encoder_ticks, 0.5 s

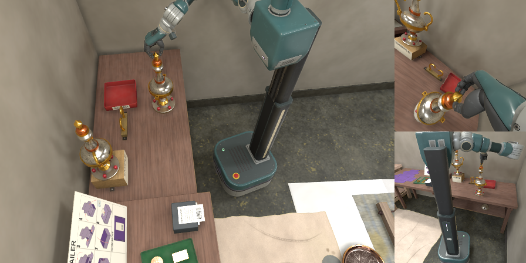R joints 22 76 -30 124 45 -69 57, 473 -308 1131, 0 1 -100, 98 -19 0, 22, tips 15 26 124, 24 63 125, 7 63 125, -10 43 56, -22 42 51. Torso joints 906. Base. Camera 668 761 2165, -19 -48 -86, -93 36 0
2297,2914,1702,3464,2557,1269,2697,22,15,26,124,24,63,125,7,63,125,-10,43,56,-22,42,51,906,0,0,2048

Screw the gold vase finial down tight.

2357,2779,1680,3472,2419,967,2942,23,15,25,124,24,64,126,6,64,125,-10,43,56,-21,42,51,906,0,0,2048
